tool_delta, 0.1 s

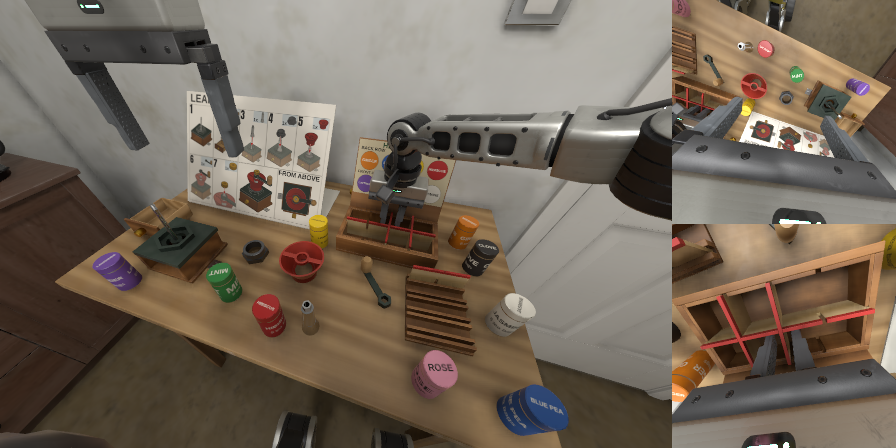R 129 361 391, 0 100 0, -95 0 31, 22. L -171 102 246, 0 100 0, -99 0 15, 110. Base. Head 9 43. Camera 414, 0 68 73, 100 0 0

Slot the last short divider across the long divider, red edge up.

R503497466500500505500 L500500500 B500500500 E501500
